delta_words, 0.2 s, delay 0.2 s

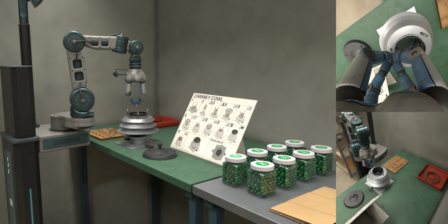R -162 205 1728, -1 100 1, 62 0 78, 9, tips 0 -14 157, 14 0 157, 0 14 157, -14 0 157. Base. Camera 437, 0 15 99, 100 1 0

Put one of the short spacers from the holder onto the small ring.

R right 10 down 24 near 3 tipright 1 close 9t500505498i491500495m500491495r509500495 B500500500
